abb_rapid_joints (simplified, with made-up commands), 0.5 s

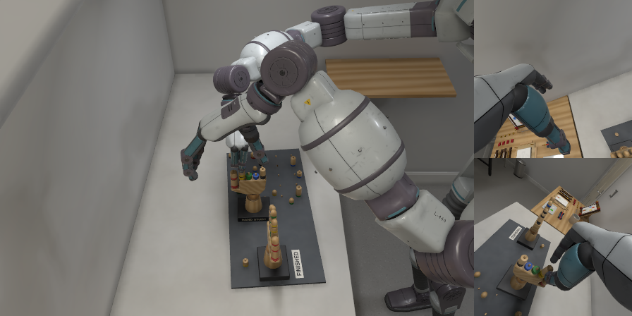R joints 79 40 -71 82 100 -65 -48, 746 -122 242, 1 1 -100, 16 99 1, 11, tips 22 36 153, 23 80 155, 9 54 92. L joints 87 33 -42 90 49 -101 35, 804 205 570, 0 0 -100, -100 0 0, 119, tips 22 14 152, 30 -130 154, 6 -130 154. Torso joints 554. Base. Camera 841 861 1215, -6 -72 -69, -99 14 -5
T_ROB_R: MoveAbsJ [78.6,40.2,-71.0,82.3,99.6,-64.5,-47.5], v10, fine, tool0;
T_ROB_R: g_MoveTo 10.9;
T_ROB_R: Set_thumb [21.9,35.8,153.2];
T_ROB_R: Set_index [23.1,80.1,155.2];
T_ROB_R: Set_middle [8.8,54.2,92.2];
T_ROB_L: MoveAbsJ [87.0,33.2,-42.3,89.9,48.9,-100.8,34.6], v10, fine, tool0;
T_ROB_L: g_MoveTo 119.0;
T_ROB_L: Set_thumb [21.6,13.6,151.9];
T_ROB_L: Set_index [29.9,-129.6,153.6];
T_ROB_L: Set_middle [5.8,-130.1,154.5];
Set_torso [554.2];
Set_base [0.0,0.0,0.0];

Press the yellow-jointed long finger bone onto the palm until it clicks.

T_ROB_R: MoveAbsJ [74.6,43.3,-65.9,82.2,106.3,-62.8,-54.3], v60, fine, tool0;
T_ROB_R: g_MoveTo 11.1;
T_ROB_R: Set_thumb [21.8,36.0,153.2];
T_ROB_R: Set_index [22.9,80.1,155.2];
T_ROB_R: Set_middle [8.7,54.4,91.8];
T_ROB_L: MoveAbsJ [86.9,33.3,-42.2,89.9,49.0,-100.7,34.5], v10, fine, tool0;
Set_base [-0.1,0.0,0.0];
